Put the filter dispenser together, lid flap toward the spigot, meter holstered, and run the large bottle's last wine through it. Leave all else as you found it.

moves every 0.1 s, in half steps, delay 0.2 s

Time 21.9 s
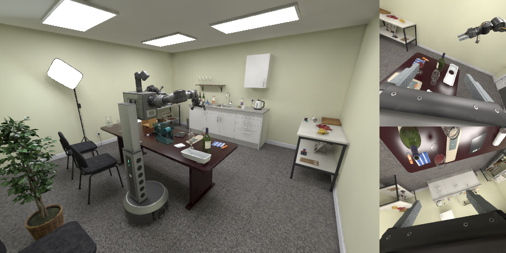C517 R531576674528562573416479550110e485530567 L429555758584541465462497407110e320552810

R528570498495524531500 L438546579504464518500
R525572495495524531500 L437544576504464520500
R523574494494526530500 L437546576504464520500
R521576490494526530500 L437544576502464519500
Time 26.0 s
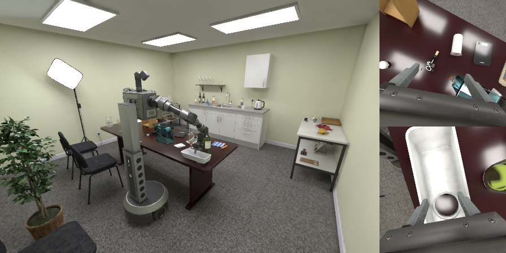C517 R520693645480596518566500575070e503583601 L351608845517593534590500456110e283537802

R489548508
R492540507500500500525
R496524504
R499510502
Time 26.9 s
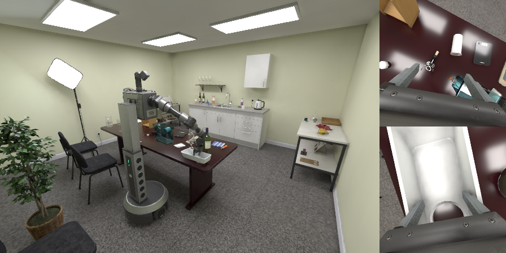C517 R518707648480597517566500575092e500594608 L351608845517593534590500456110e283537802

R477432511
R450438520 L498498499500498500500
R423446533
R408454541501500503500e504472479
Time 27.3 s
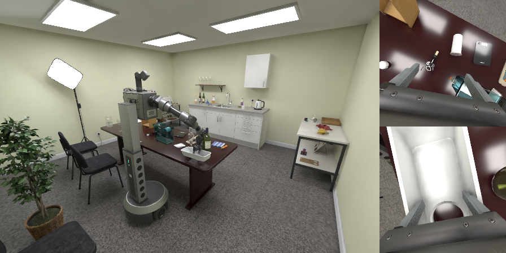C517 R516700648481597517566500575092e501588603 L351608845517593534590500456110e283537802

R401456546
R399456545503500504500
R396456546
R397458544
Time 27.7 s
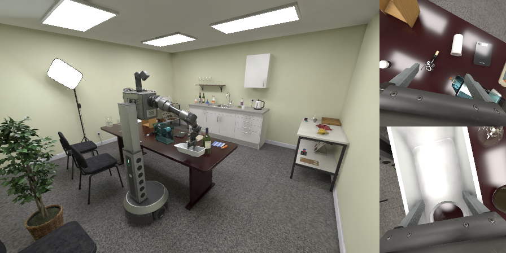C517 R500690656481597517567500575092e502582599 L351608845516593534590500457110e283537802

R396458546
R396458546503500504500
R397458549
R397458549
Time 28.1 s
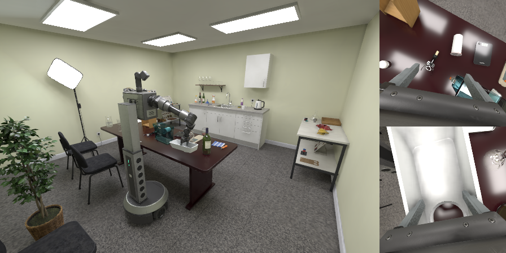C517 R480682664480596518567500574092e502584599 L351608845516593534590500457110e283537802

R399458550
R401458551501500503500
R402458556e502546602
R405458560501500503500e507532629
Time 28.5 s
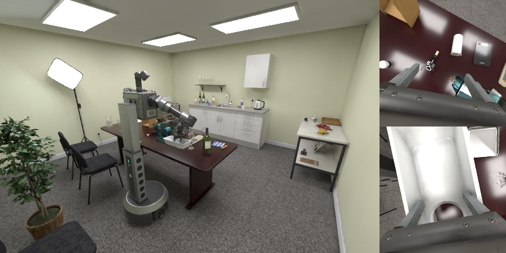C517 R460674674479596519567500574092e502591608 L351608845516593534590500457110e283537802

R409456566502500501500e511512660
R410456571e509492686
R413458575501500503500e499468701
R416458578e485446707
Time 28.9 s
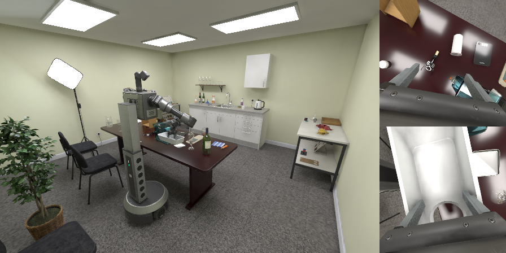C517 R441666685478596520568500574092e502598632 L351608845516593534590500457110e283537802

R419458580e470428702
R424458580e453416687
R426460581501500503500e441414661
R425458583e434418639
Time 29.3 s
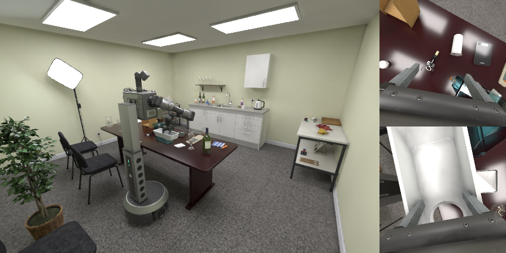C517 R423657702478595521568500573092e497585680 L351608845516593534590500457110e283537802

R426458584e429434614
R426458586e425448596
R425458587502500501500
R426460586504500502500
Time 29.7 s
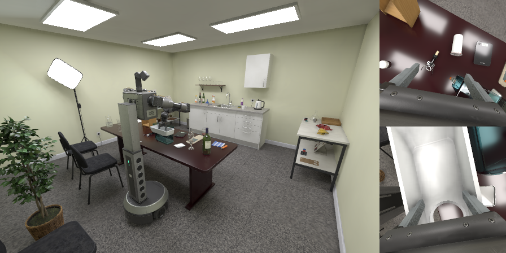C517 R409649719477595521568500573092e483572704 L351608845516593534590500457110e283537802

R426458586
R428460585
R433460580
R438464574
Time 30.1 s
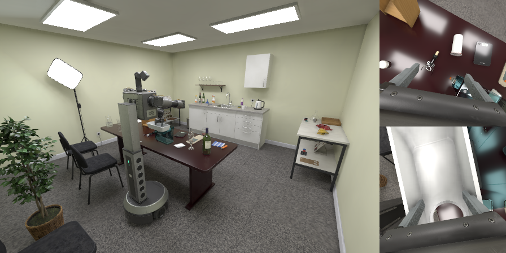C517 R396643733477595522568500573092e472567714 L351608845516593534590500457110e283537802

R442466567503500504500
R451470558
R469480536e468482515
hold
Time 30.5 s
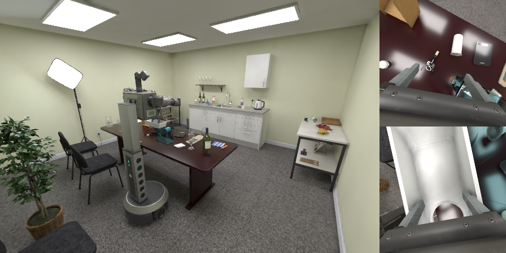C517 R384636748476595522568500573092e459562722 L351608845516593534590500457110e283537802

hold
hold
R503498499
hold
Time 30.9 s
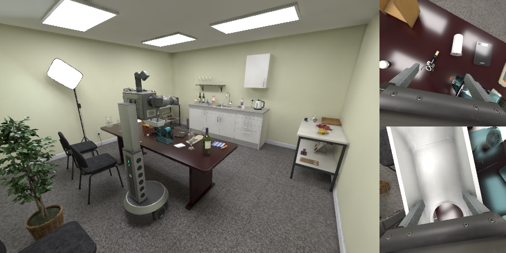C517 R379634753475594523568500573092e455560724 L351608845516593534590500457110e283537802

hold
R504500504
R527502527
R552502553
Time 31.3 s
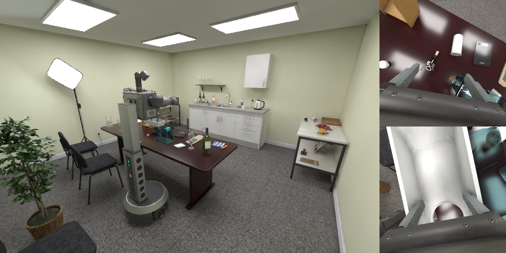C517 R380634753475594523568500573092e455560724 L351608845516593534590500457110e283537802

R568504570
R570504574502502501500
R570504574
R567504572e517490493
